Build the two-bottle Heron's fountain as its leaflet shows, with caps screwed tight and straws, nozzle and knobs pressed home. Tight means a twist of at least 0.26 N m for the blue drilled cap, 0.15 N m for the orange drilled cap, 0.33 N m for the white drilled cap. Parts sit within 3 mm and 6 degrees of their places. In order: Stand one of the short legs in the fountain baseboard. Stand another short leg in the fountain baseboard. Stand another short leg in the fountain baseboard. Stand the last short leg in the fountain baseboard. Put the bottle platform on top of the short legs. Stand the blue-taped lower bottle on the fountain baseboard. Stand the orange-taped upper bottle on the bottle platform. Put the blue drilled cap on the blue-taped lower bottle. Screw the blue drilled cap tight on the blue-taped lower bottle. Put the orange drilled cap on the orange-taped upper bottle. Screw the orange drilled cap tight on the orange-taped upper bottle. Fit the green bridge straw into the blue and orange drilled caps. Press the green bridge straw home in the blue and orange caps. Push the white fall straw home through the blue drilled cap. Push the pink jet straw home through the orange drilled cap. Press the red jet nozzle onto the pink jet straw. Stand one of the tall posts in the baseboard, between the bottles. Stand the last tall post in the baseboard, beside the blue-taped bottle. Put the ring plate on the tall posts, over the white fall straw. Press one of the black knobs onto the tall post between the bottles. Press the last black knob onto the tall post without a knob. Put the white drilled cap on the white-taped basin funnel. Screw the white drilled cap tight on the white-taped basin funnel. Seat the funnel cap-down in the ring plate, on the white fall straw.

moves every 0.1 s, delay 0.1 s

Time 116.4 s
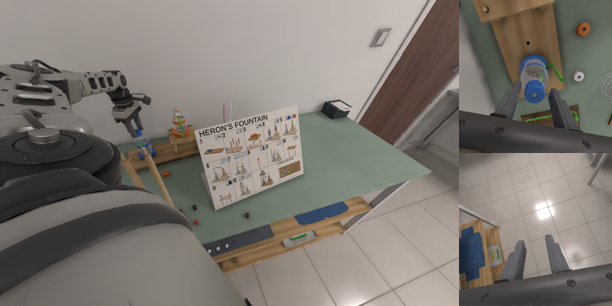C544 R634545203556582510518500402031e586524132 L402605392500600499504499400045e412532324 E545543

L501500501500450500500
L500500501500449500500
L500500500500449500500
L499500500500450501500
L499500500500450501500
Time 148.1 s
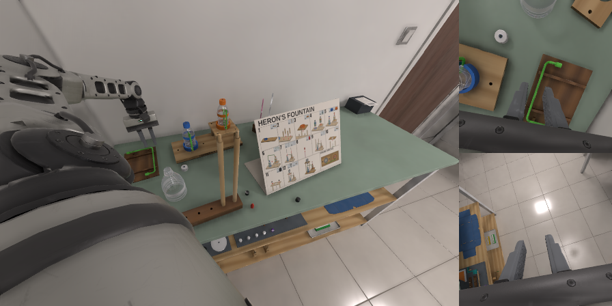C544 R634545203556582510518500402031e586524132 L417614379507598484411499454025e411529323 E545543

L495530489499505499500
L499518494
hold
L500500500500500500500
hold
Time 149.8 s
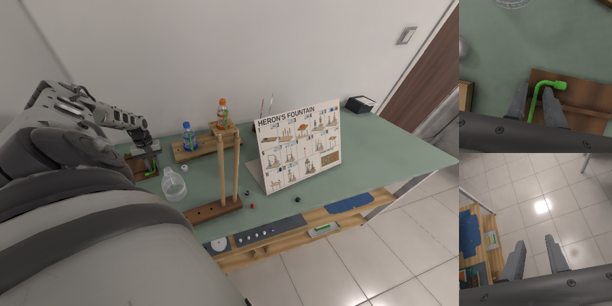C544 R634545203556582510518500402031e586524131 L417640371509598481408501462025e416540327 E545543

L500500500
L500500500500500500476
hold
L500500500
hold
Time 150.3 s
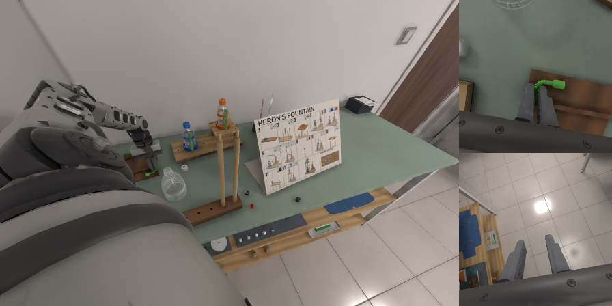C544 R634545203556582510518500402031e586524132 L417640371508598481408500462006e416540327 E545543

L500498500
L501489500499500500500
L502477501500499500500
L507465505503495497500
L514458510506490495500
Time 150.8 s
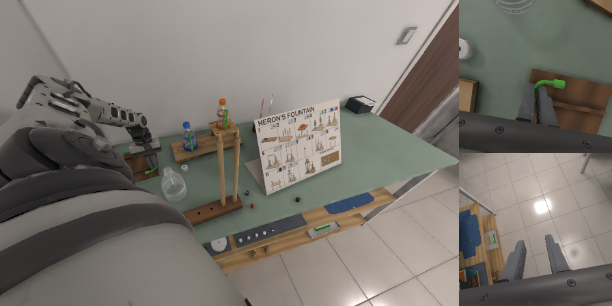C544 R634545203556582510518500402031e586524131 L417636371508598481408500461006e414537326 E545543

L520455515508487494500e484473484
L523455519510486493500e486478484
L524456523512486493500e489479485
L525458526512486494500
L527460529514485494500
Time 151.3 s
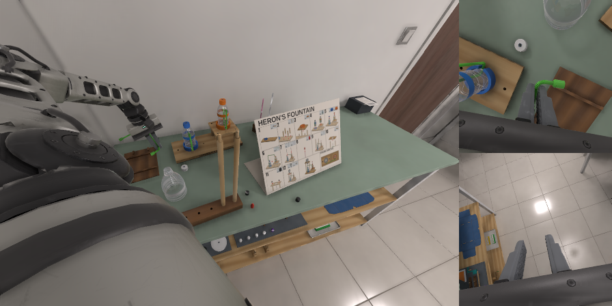C544 R634545203556582510518500402031e586524132 L428611380521598501420518442006e407522318 E545543

L528462531515484494500
L529464533516484494500
L530466534517484495500
L532468535518483495500
L533470534519483495500
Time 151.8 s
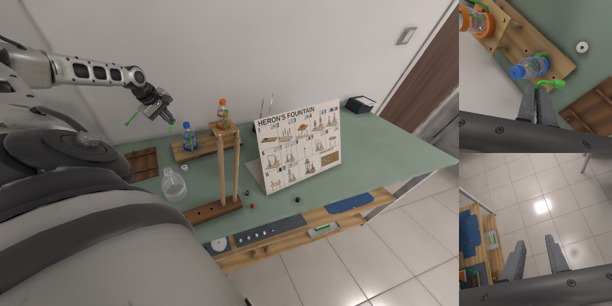C544 R634545203556582510518500402031e586524132 L443591397526590536442544431006e405517314 E545543

L533473531519484495500
L533476529520484495500e509505512
L533479525520485495500e510514515
L534481521519486495500
L534481518520485495500
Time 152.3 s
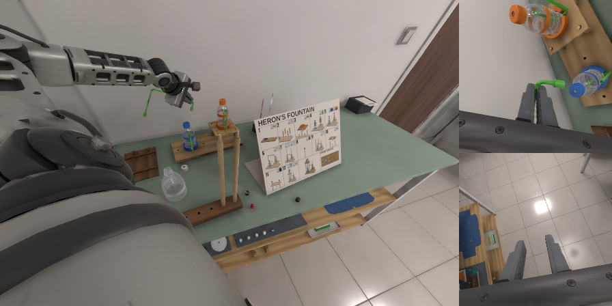C544 R634545203556582510518500402031e586524132 L462577413517568571467572439006e409520320 E545543

L537482514523484495500
L540483509525484495500
L540487502525484495500
L537494495525484495500
L530506490525485494500
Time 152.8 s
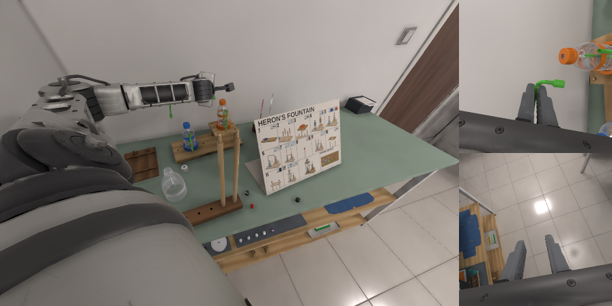C544 R634545203556582510518500402031e586524131 L482568419498532595490594468006e422543331 E545543

L522517489522488495500
L512524492515493498500
L505522496508496499500
L501513498
hold
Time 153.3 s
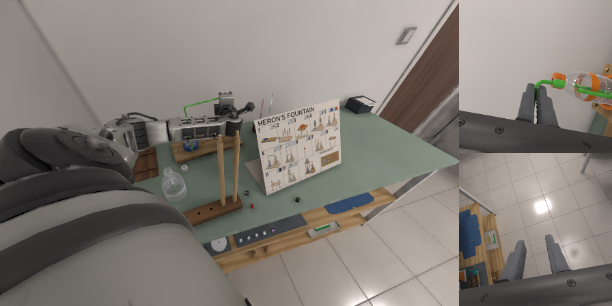C544 R634545203556582510518500402031e586524131 L493576415481500598501600500006e438563332 E545543

hold
L499503501498500504500
L499505501497500507500
L499505500497500507500
L500504499498500505500
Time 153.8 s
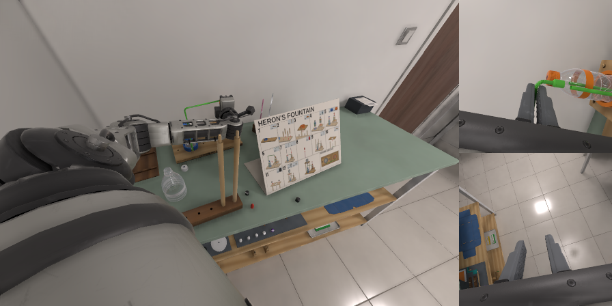C544 R634545203556582510518500402031e586524131 L493578415481501598495600498006e439564332 E545543

L500504500499500503500
L500504500
hold
hold
hold
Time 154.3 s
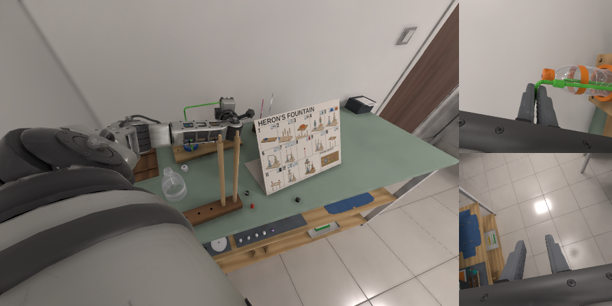C544 R634545203556582510518500402031e586524131 L493580415481502598490599496006e439564332 E545543

hold
L501500500
L502500500
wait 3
L500502500
L500503500
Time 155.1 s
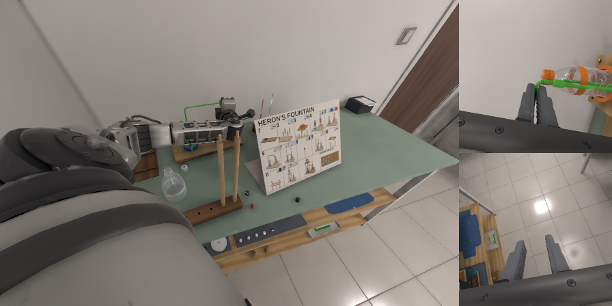C544 R634545203556582510518500402031e586524131 L493580415481502598490599496006e439564332 E545543

L500503500
L500504500
hold
hold
hold
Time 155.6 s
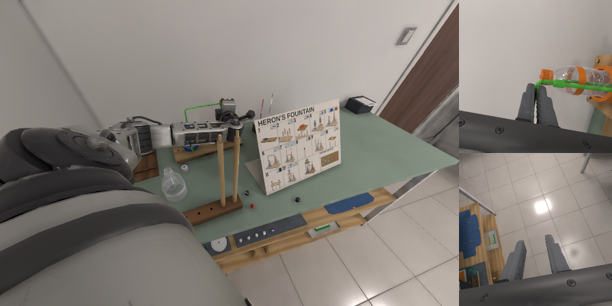C544 R634545203556582510518500402031e586524132 L493581415481502598491599496006e440565332 E545543

hold
L500499500
L500497500
L499496501
hold
hold
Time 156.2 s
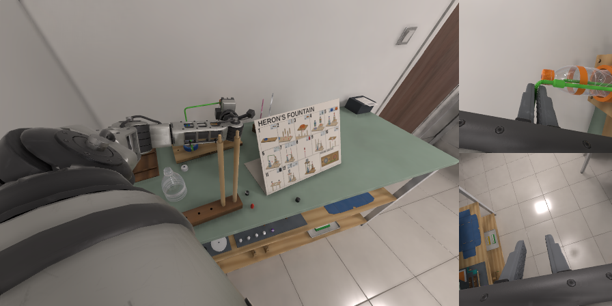C544 R634545203556582510518500402031e586524131 L493580415480502598490599496006e439565332 E545543

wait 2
L501500500
hold
L500500501
hold
L500500500
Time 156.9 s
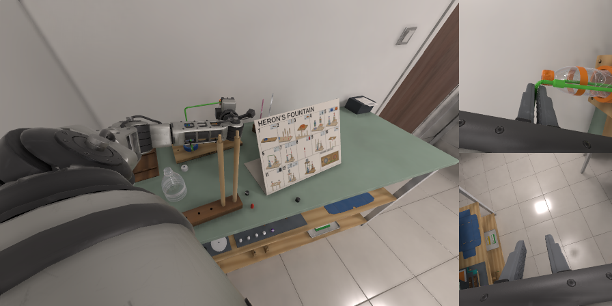C544 R634545203556582510518500402031e586524131 L493580415481502598490599496006e440565332 E545543

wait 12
L499500500
hold
hold
hold
hold
L500500501
hold
hold
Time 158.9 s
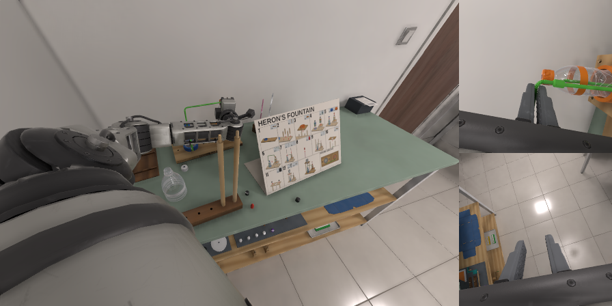C544 R634545203556582510518500402031e586524131 L493580415481502598490599496006e439564332 E545543

hold
hold
L501500499
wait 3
L500502500
L500503500
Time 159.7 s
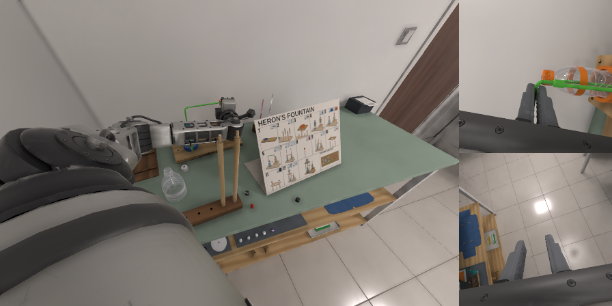C544 R634545203556582510518500402031e586524131 L493580415481502598490599496006e440565332 E545543

L500503500
L500504500
hold
hold
hold
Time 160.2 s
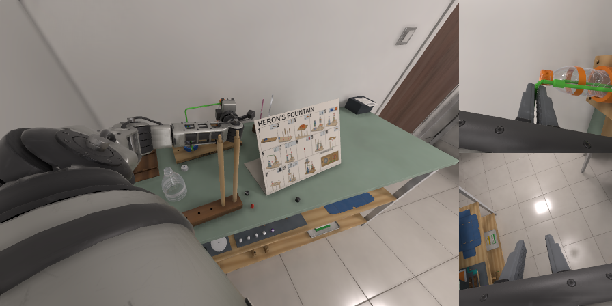C544 R634545203556582510518500402031e586524132 L493581415481502598491599496006e440565332 E545543

L499502501
hold
L499499501
L499497501
L499496500
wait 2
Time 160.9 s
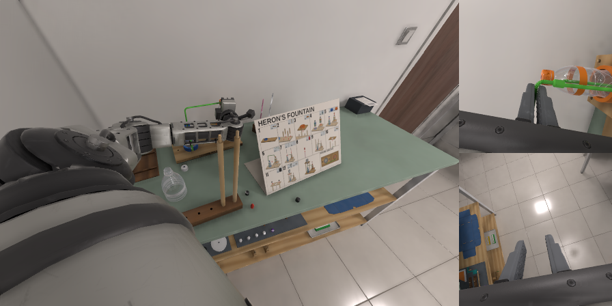C544 R634545203556582510518500402031e586524131 L493580415481503598490599496006e440565332 E545543

hold
hold
L501500501
L501500502
hold
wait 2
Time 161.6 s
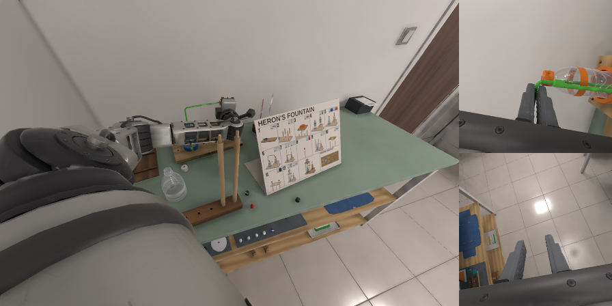C544 R634545203556582510518500402031e586524131 L493580416481502598490599496006e440565332 E545543

hold
hold
hold
L499500499
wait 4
L501500501
hold
hold
hold
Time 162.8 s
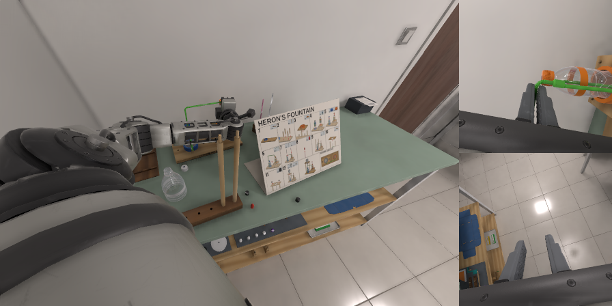C544 R634545203556582510518500402031e586524131 L493580416481502598490599496006e440565332 E545543

hold
L499500499
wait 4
L501500501
hold
hold
hold
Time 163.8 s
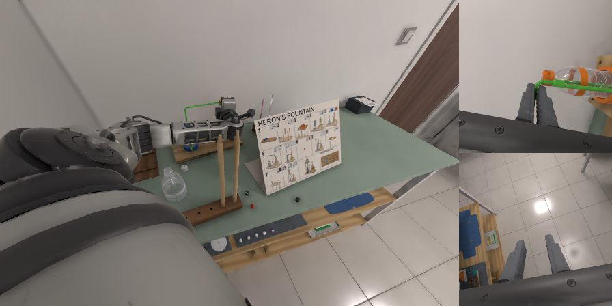C544 R634545203556582510518500402031e586524131 L493580416481502598490599496006e440565332 E545543

L500502500
L500504500
L500504500
L499505500
hold
hold
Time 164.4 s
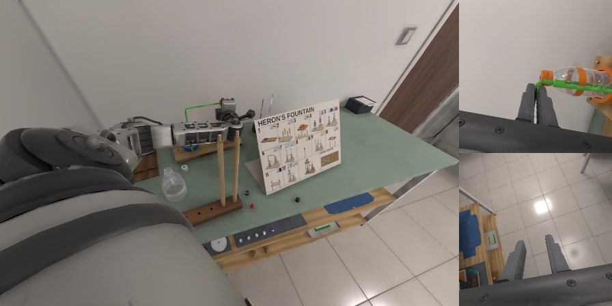C544 R634545203556582510518500402031e586524132 L493581416481502598491599496006e440565332 E545543

hold
hold
L500500500
L500497500
hold
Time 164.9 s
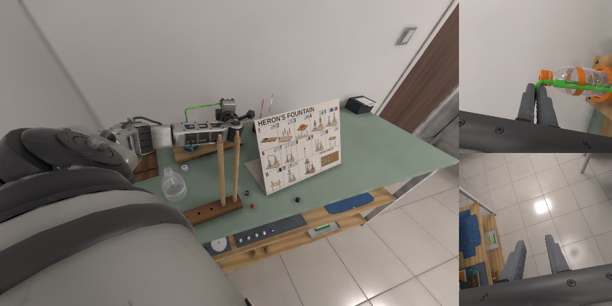C544 R634545203556582510518500402031e586524131 L493581415481502598490599496006e440565332 E545543

L500498501
hold
hold
hold
L500500501
L500500502
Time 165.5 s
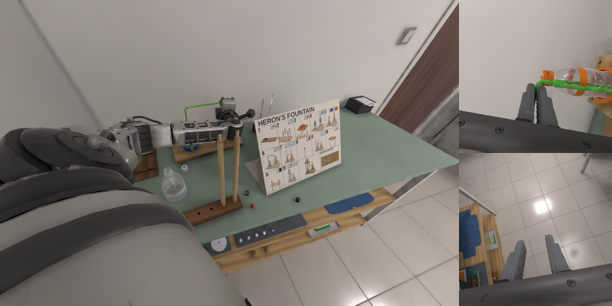C544 R634545203556582510518500402031e586524131 L493580416481502598490599496006e440565332 E545543

hold
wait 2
L500501500
L500503500
L500504500
L500504500
